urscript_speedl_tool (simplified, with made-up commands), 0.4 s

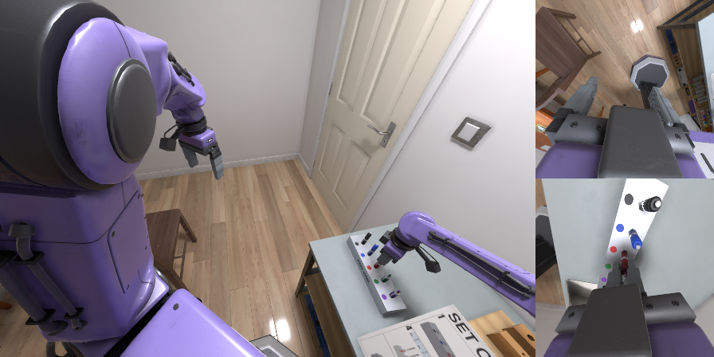R 411 637 272, 0 100 0, 80 -1 61, 14. L -184 337 412, 0 100 0, 86 0 -51, 94. Base. Camera 760, 0 68 73, 100 0 0

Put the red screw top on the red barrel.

right: speedl(in_tool([0.001, 0.001, 0.000, -0.01, 0.00, 1.95]), a=5)
right: rq_move(254)
left: speedl(in_tool([0.000, 0.000, 0.000, 0.00, 0.00, 0.00]), a=5)
left: rq_move(0)
set_base([0.000, 0.000, 0.000])
